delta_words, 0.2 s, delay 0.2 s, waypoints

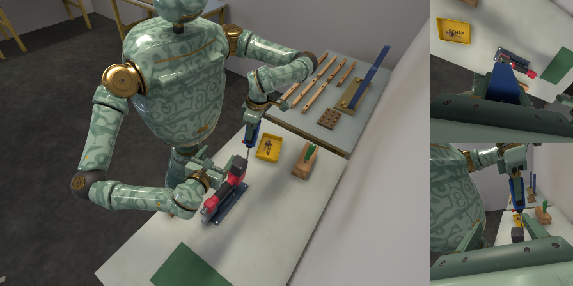R 24 583 461, 42 17 89, 90 1 -43, 85. L 144 586 566, 0 100 -1, -43 -1 -90, 42. Base. Camera 968, 2 75 66, 100 -2 0

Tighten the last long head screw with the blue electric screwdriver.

R right 0 tipaway 0 L down 7 tipright 1 close 10 B500500500
